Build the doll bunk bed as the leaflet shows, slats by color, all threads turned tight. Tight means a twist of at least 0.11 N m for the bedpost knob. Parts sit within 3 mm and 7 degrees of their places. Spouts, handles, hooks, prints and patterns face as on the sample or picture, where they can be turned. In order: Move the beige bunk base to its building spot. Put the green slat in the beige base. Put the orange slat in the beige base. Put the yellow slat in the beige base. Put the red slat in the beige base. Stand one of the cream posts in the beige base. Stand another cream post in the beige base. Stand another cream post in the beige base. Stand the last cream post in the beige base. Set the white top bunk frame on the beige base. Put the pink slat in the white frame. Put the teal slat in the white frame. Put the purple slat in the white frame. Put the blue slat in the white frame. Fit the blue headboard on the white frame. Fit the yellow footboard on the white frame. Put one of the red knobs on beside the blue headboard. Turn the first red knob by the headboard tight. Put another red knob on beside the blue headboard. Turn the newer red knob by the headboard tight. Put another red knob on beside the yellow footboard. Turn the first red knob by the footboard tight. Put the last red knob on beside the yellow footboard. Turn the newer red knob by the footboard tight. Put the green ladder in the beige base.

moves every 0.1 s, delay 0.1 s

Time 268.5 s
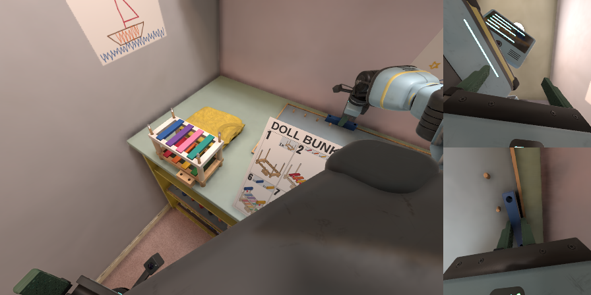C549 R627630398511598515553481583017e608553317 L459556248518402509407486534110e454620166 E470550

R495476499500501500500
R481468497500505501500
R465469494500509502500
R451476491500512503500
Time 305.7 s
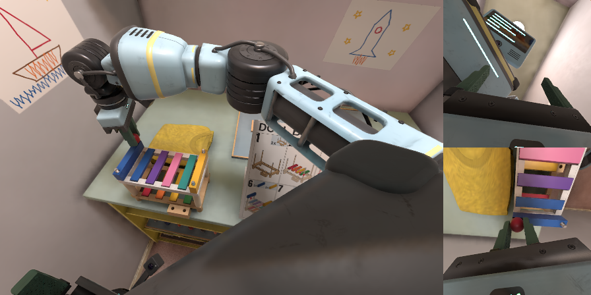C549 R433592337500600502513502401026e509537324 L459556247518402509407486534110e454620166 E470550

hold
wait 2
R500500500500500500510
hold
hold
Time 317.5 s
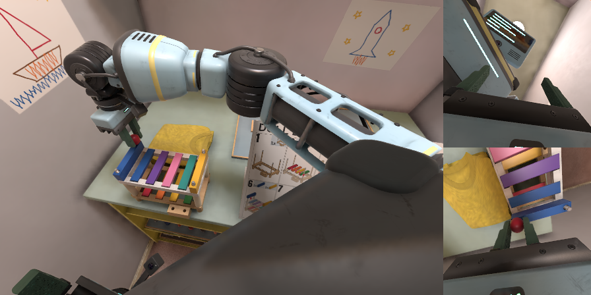C549 R433593337499600501474501403026e509540324 L459556248518402509407486534110e454620166 E470550

R501501500500533500500
R501501500500545500500
R500501500500551500500
R500501500500555500500
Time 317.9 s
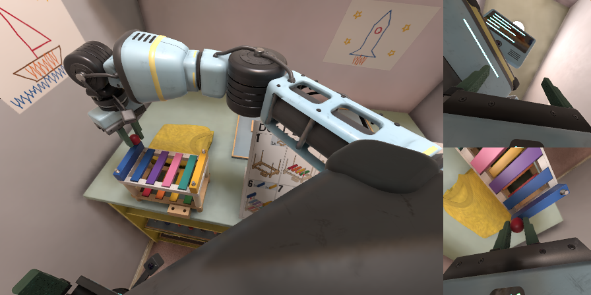C549 R433593337500600502430501428026e509540324 L459556248518402509407486534110e454620166 E470550

R500501500500556500500
R500501500500555500500
R500501500499555500500
R500501500499555500500
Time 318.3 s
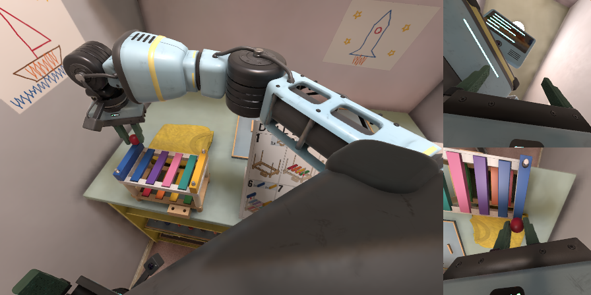C549 R433593337500600501400500502026e508540324 L459556248518402509407486534110e454620166 E470550

R500501500500555500500e501497501
R500501500500555500500
R500501500500556500500
R500501500500556500500
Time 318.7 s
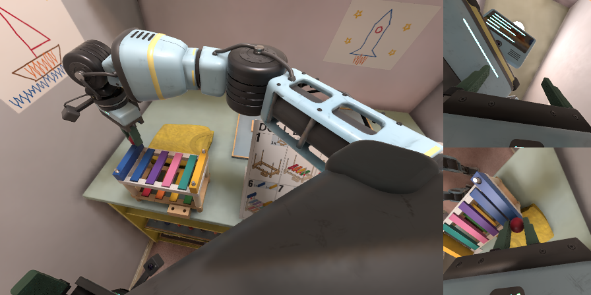C549 R433592337500600501433499574026e509539324 L459555247518402509407486534110e455620166 E470550

R500501500500555500500
R500501500500555500500
R500501500500555500500
R500501500500555500500
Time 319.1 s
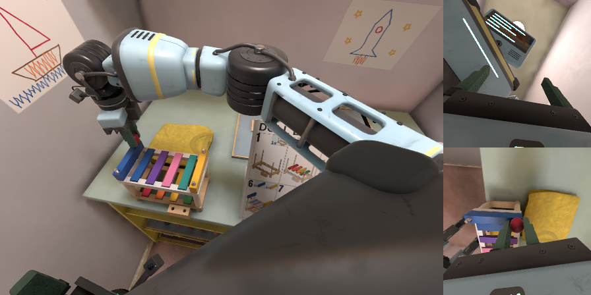C549 R433592337500600501509499600026e509539324 L459555247518402509407486534110e455620166 E470550

R500501500500553500500
R500501500500541500500
R500501500500527500500
R500501500500519500500
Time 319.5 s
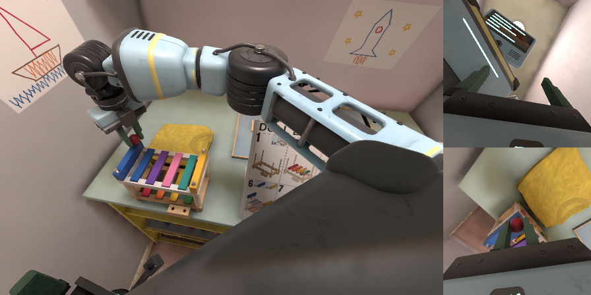C549 R433592337500600501569500572026e509539324 L459555247518402509407486534110e455620166 E470550

R500501500500518500500
R500501500500518500500
R500501500500521500500
R500501500500533500500
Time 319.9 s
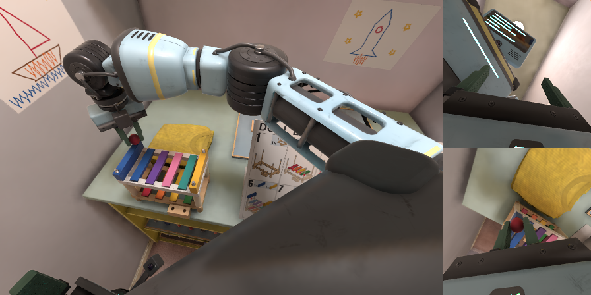C549 R433592337500600501586500550026e509539324 L459555247518402509407486534110e455620166 E470550

R500501500500547500500
R500501500500554500500
R500501500500553500500
R500501500500546500500
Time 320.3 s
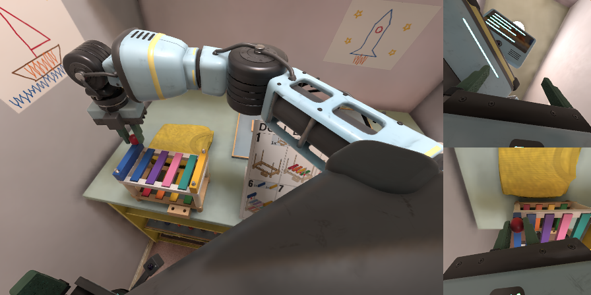C549 R433593337500600501599501484026e509538324 L459555247518402509407486534110e455620166 E470550

R500501500500538500500
R500501500500532500500
R500501500500529500500
R500501500500528500500
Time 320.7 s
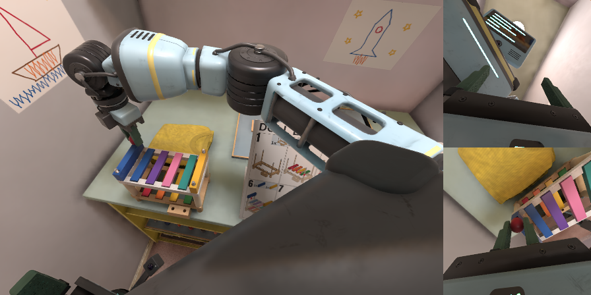C549 R433593337500600501576501435026e509538324 L459555247518402509407486534110e455620166 E470550

R500501500500528500500
R500501500500528500500
R500501500500528500500
R500501500500528500500
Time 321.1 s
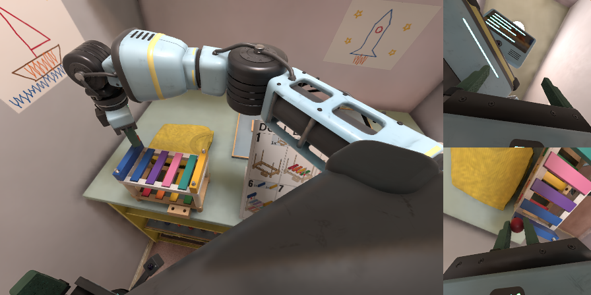C549 R433593337500600501543501410026e509538324 L459555247518402509407486534110e455620166 E470550

R500501500500526500500
R500501500500516500500
hold
hold
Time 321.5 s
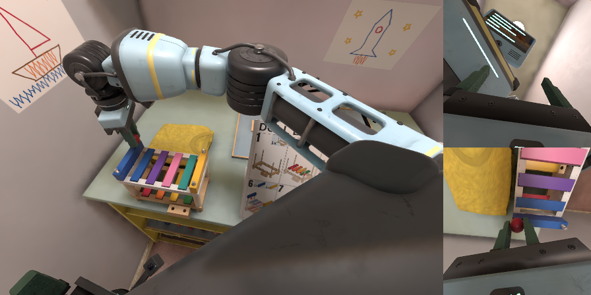C549 R433593337500600501514501401026e509538324 L459555247518402509407486534110e455620166 E470550

R500501500500500500510
hold
hold
hold
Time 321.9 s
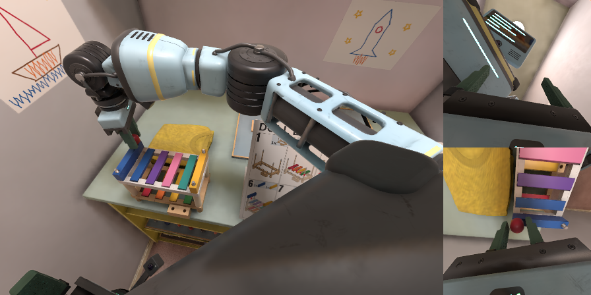C549 R433593337500600501513501401036e509539324 L459555247518402509407486534110e455620166 E470550

R500499500500497500500
R500500500500483500500
R500500501500466500500
R500500500500453500500
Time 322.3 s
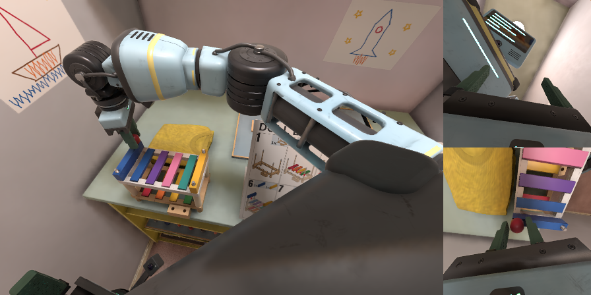C549 R433593337500600501530501405036e509539324 L459555247518402509407486534110e455620166 E470550

R500500500500445500500
R500500500500442500500
R500500500500441500500
R500500500500441500500
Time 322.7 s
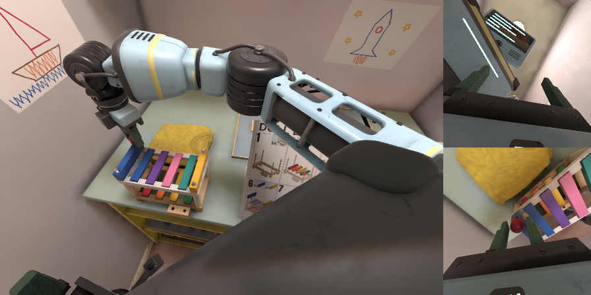C549 R433593337500600501590501456036e509539324 L459555247518402509407486534110e455620166 E470550

R500500500500441500500
R500500500500441500500
R500500500500441500500
R500500500500441500500
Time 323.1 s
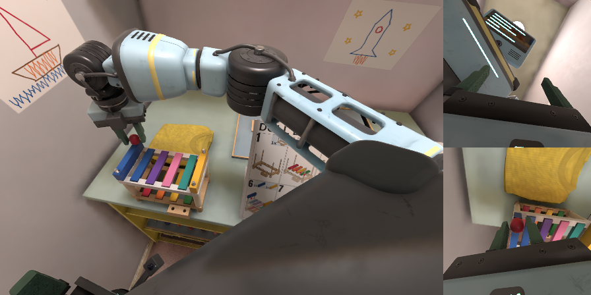C549 R433593337500600501591500541036e509539324 L459555247518402509407486534110e455620166 E470550

R500500500500441500500
R500500500500441500500
R500500500500441500500
R500500500500441500500
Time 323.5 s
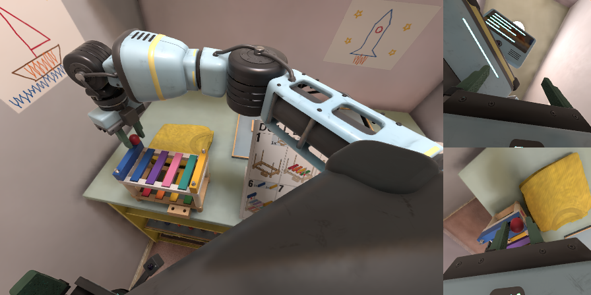C549 R433593337500600501527499596036e509539324 L459555247518402509407486534110e455620166 E470550

R500500500500441500500
R500500500500441500500
R500500500500441500500
R500500500500441500500
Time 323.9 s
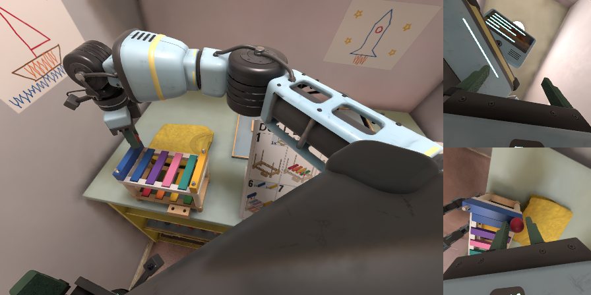C549 R433593337500600501443499582036e509539324 L459555247518402509407486534110e455620166 E470550

R500500500500441500500
R500500500500441499500
R500500500500441499500
R500500500500441500500
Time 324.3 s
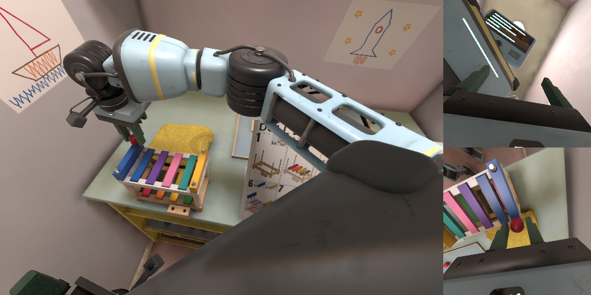C549 R433593337500600501400500509036e509539324 L459555247518402509407486534110e455620166 E470550

R500500500500441500500
R500501500500441500500
R500500500500443500500
R500500500500451500500
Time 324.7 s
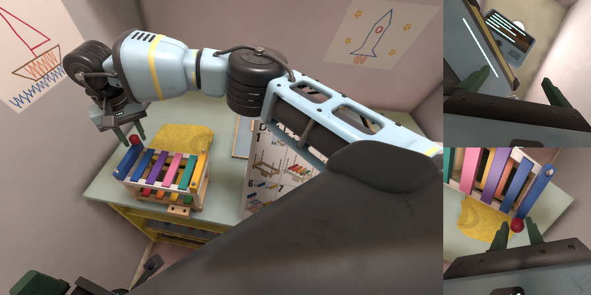C549 R433593337500600501429501430036e509540324 L459555247518402509407486534110e455620166 E470550

R500500500500461500500
R500500500500475500500
R500500500500486500464
hold
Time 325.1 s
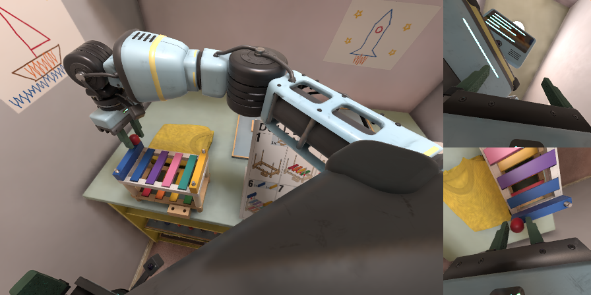C549 R433593337499600501471501404034e509540324 L459555247518402509407486534110e455620166 E470550

hold
hold
hold
hold
R500500500500512500500
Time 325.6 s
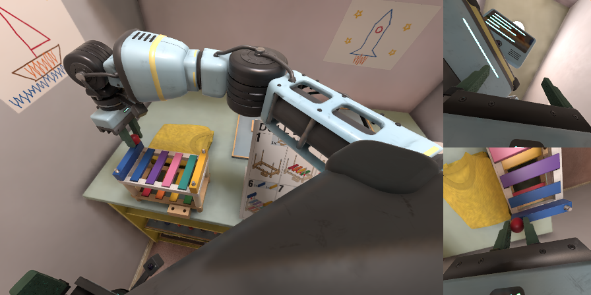C549 R433593337499600501474501403026e509540324 L459555247518402509407486534110e455620166 E470550

R500501500500525500500
R500501500500530500500
R500501500500530500500
R500501500500530500500
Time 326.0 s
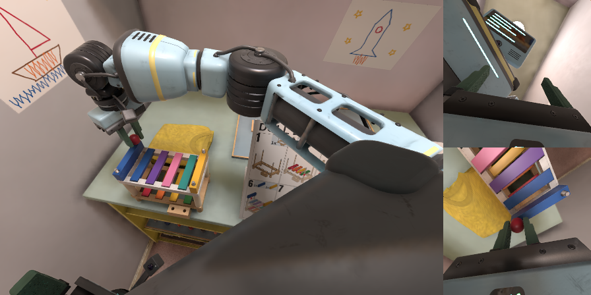C549 R433593337499600501438501421026e509540324 L459555247518402509407486534110e455620166 E470550

R500501500500530500500
R500501500500531500500
R500501500500531500500
R500501500500530500500e500496499
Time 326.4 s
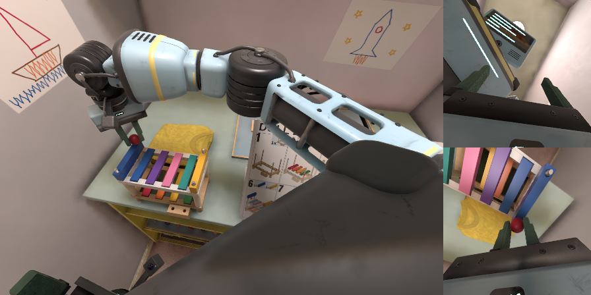C549 R433593337500600502410500457026e509540324 L459555247518402509407486534110e455620166 E470550

R500501500500530500500
R500501500500530500500
R500501500500530500500
R500501500500530500500
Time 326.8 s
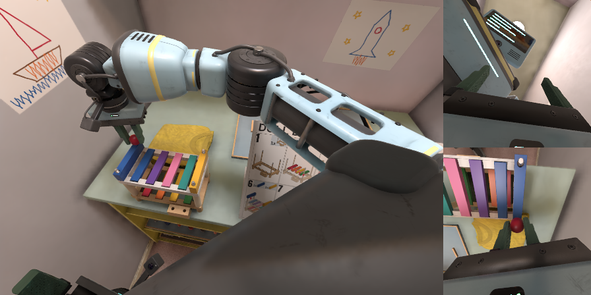C549 R433593337500600502400500500026e509539324 L459556248518402509407486534110e454620166 E470550

R500501500500530500500
R500501500500530500500
R500501500500530500500
R500501500500530500500
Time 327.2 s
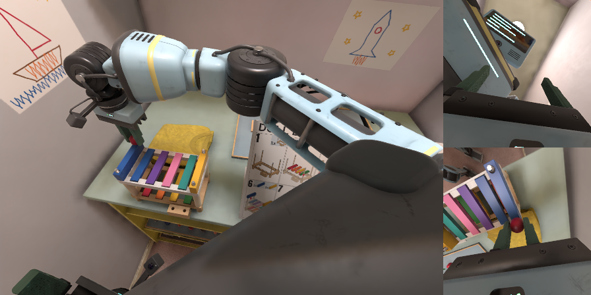C549 R433593337500600501410499544026e508539324 L459556248518402509407486534110e454620166 E470550

R500501500500530500500
R500501500500531500500
R500501500500531500500
R500501500500530500500
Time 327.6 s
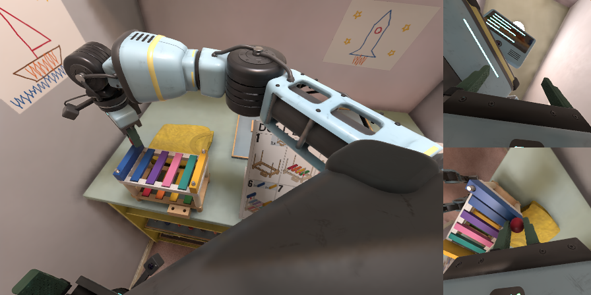C549 R433593337500600501439499579026e508539324 L459556248518402509407486534110e454620166 E470550

R500501500500530501500
R500501500500530501500
R500501500500529500500
R500501500500522500500
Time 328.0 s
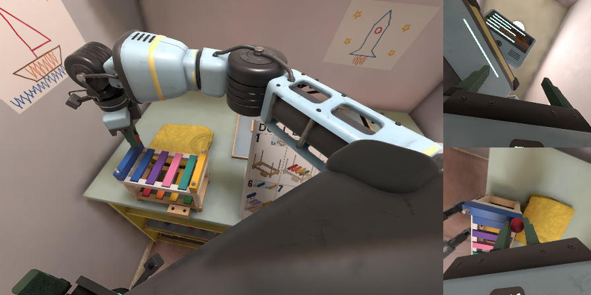C549 R432593337500600501478499598026e509539324 L459556248518402509407486534110e454620166 E470550

R500501500500514500500
R500500500500496500500
hold
hold
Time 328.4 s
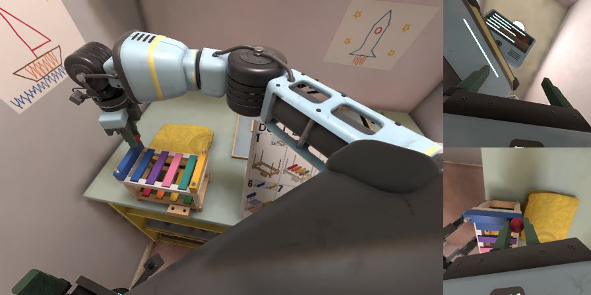C549 R433593337500600501482499598026e509539324 L459556248518402509407486534110e454620166 E470550

hold
hold
R500500500500507500500
R500500500500513500500
R500500500500514500500
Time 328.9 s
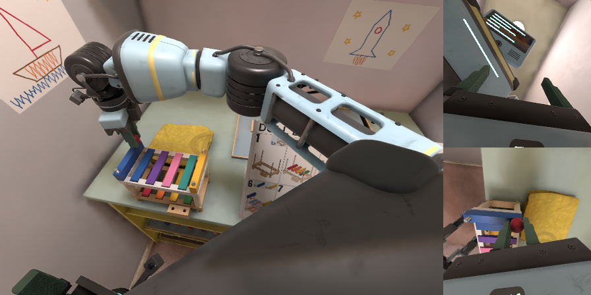C549 R433593337500600501491499600026e509539324 L459556248518402509407486534110e454620166 E470550

R500500500500512500500
R500500500500508500500
hold
hold
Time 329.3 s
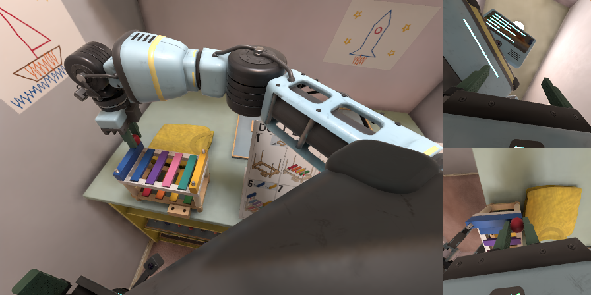C549 R433593337500600501502499600026e509539324 L459556248518402509407486534110e454620166 E470550

R500500500500500500510
R500500500500500500509
hold
hold
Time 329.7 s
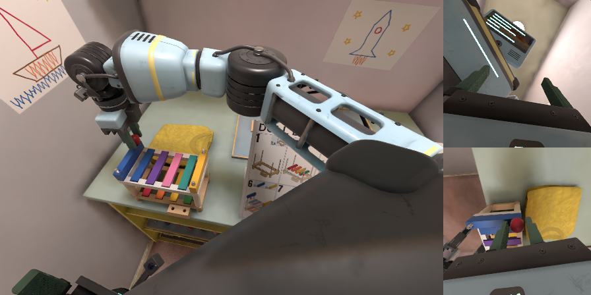C549 R433593337500600501503499600035e509539324 L459556248518402509407486534110e454620166 E470550

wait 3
Re499490499
Re499484499
Re499482498
R500501499e498485498
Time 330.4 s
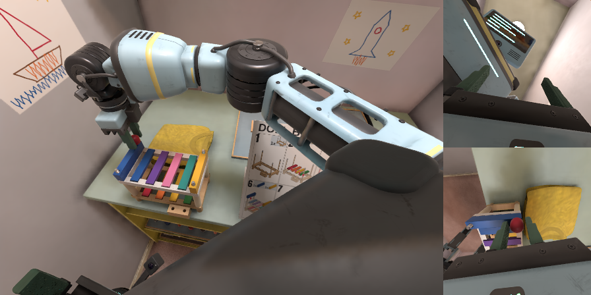C549 R433594337500600501503499600035e508534323 L459556248518402509407486534110e454620166 E470550

Re498488498
hold
hold
hold
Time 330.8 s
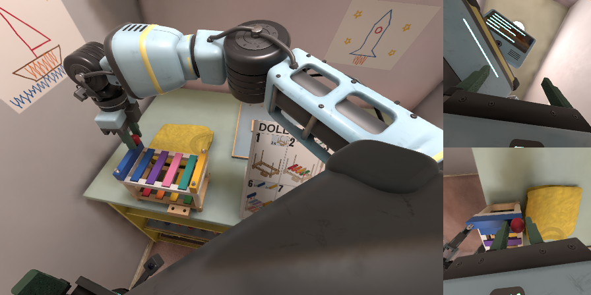C549 R432593337500600501502499600035e508531323 L459556248518402509407486534110e454620166 E470550

R502489501
R507478502500500500507
R523477506500498500500
R540486509500496500500
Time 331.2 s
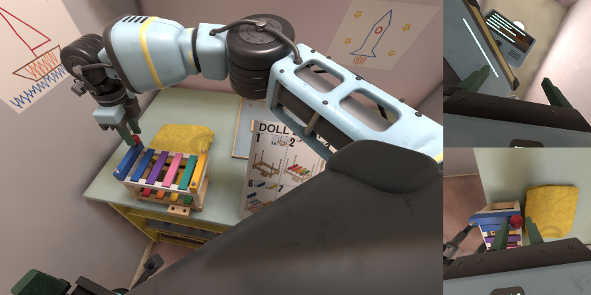C549 R435587338500600501502499600042e513527325 L459556248518402509407486534110e455620166 E470550

R554498513500496500500
R561508514500495500500
R565513515499494499500
R564513514499494499500e561503512
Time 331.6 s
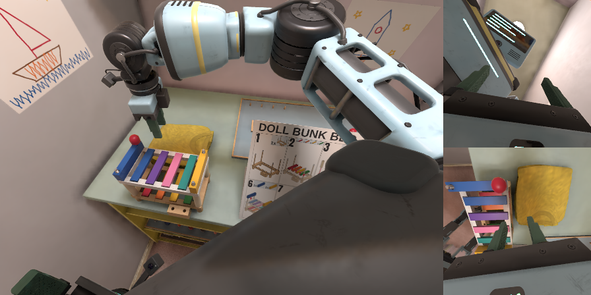C549 R458587343499600502495498600042e538526335 L459556247518402509407486534110e454620166 E470550

R564514514500494500500e560503507
R564513514500494500500e561504502
R564513515500494499500e558508498
R564512515500494499500e557507493
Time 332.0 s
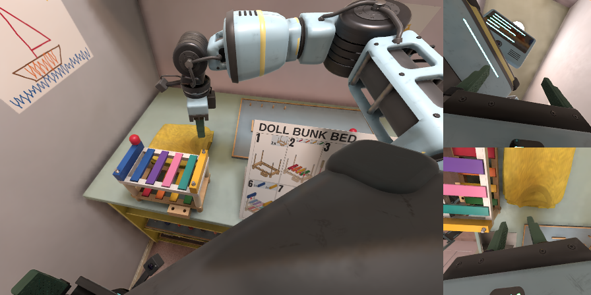C549 R486593349499600501486499599042e565528336 L459556247518402509407486534110e454620166 E470550

R564514515499494499500
R564513515499495500500
R564514514500495500500
R564513514500494500500
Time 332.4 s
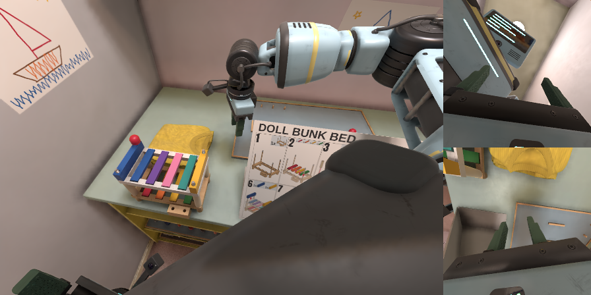C549 R514599356499600501478499597042e589533330 L459556248518402509407486534110e454620166 E470550

R564513514500494499500
R564513515500494499500e540508475
R563513515500494499500e536507474
R563513515500495500500e532508474
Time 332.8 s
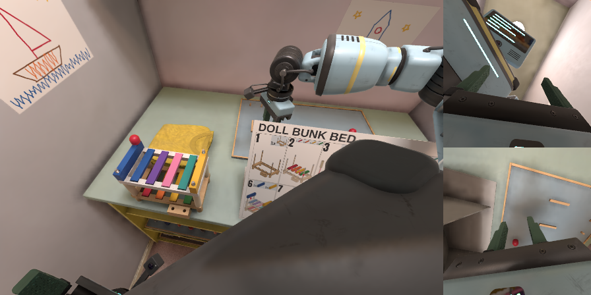C549 R542605362500600501469499595042e607537319 L459556248518402509407486534110e454620166 E470550

R564513515500495500500
R564513514500494500500
R564513514500494499500
R563513515500494499500
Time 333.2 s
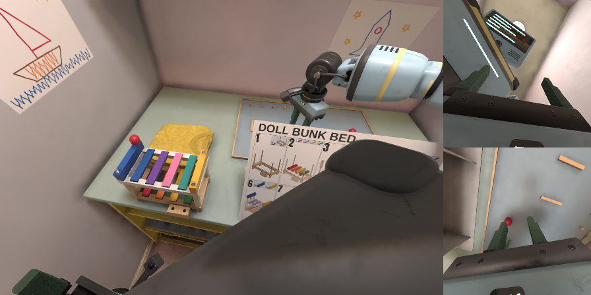C549 R569611368500600500461500592042e618541309 L459556248518402509407486534110e454620166 E470550

R563513515500494500500
R564513515501494500500
R564513514501494500500
R563512515500494499500
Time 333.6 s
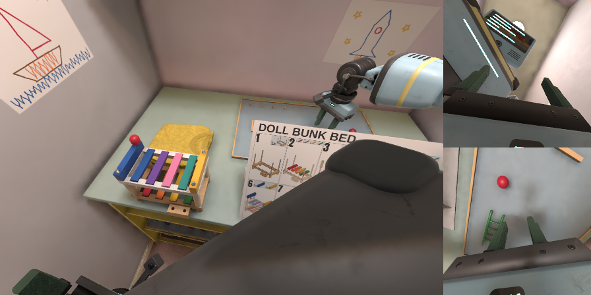C549 R597616375500600501453499588042e622543304 L459556248518402509407486534110e454620166 E470550

R562512515500494499500
R559512514501494500500
R548510511501495500500
R533507508500497499500
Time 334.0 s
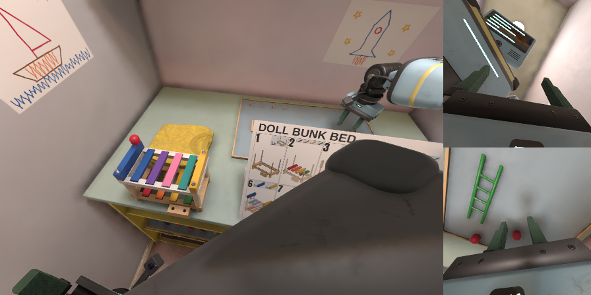C549 R624621380500600501446499584042e619544307 L459556248518402509407486534110e454620166 E470550

R516504504500498499500
hold
hold
hold
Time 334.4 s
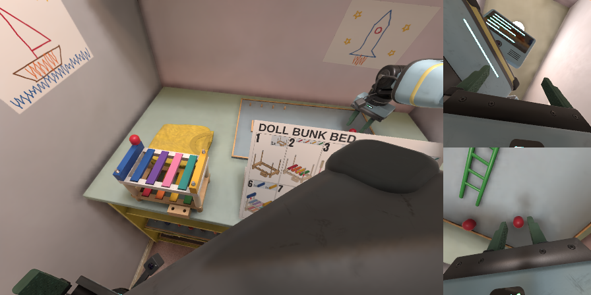C549 R630623382501600501444500583042e618544309 L459556248518402509407486534110e454620166 E470550

hold
hold
R504506503
R509512506500501500500
R508516505
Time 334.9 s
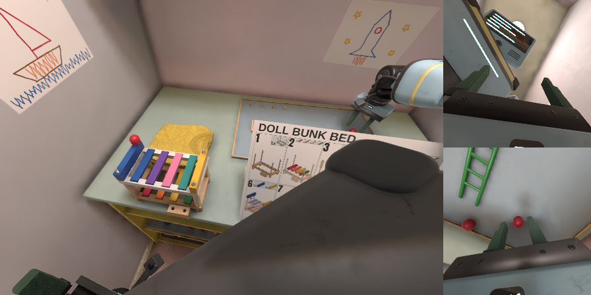C549 R631624383501600501444500583042e615545312 L459556248518402509407486534110e454620166 E470550

R504516503
R502515501
R501512500
R499508500
